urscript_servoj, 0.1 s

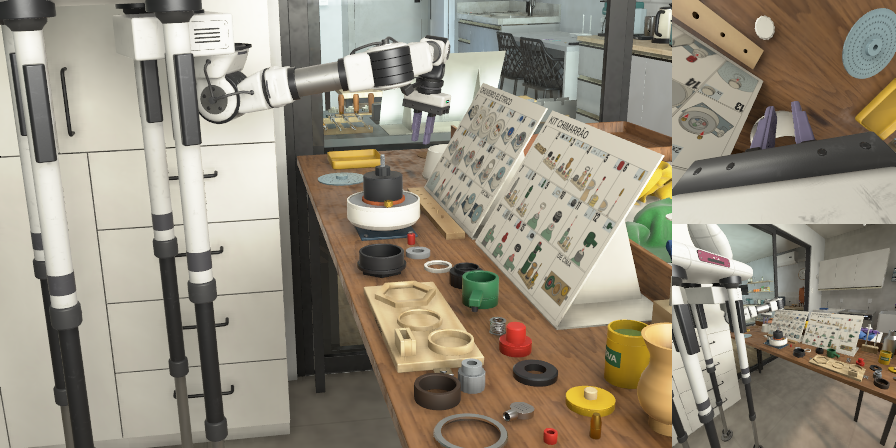R joints 40 99 -91 89 -71 87 17, 776 74 129, -10 13 -99, -51 85 16, 22. Torso joints 611. Base. Camera -273 -1662 527, 40 87 -29, 90 -43 -3
servoj([0.7027, 1.7351, -1.5906, 1.5563, -1.2469, 1.5219, 0.3022])
rq_move(203)
set_torso([0.611])
set_base([0.000, 0.000, 0.0000])

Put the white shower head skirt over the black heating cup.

servoj([0.5293, 1.6966, -1.6039, 1.3286, -1.2561, 1.5616, 0.0851])
set_base([0.000, 0.000, -0.0001])
